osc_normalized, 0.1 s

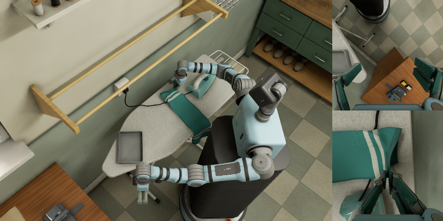R 332 -503 937, 6 -8 -100, 55 -83 10, 5. L 552 212 1056, 0 0 -100, 0 100 0, 120. Camera 568 733 2571, -8 -54 -84, -100 4 7

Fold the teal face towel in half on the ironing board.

[0.040, 0.039, 0.004, -0.017, -0.021, 0.082, 0.93, 0.000, 0.000, 0.000, 0.000, 0.000, 0.000, -1.00]
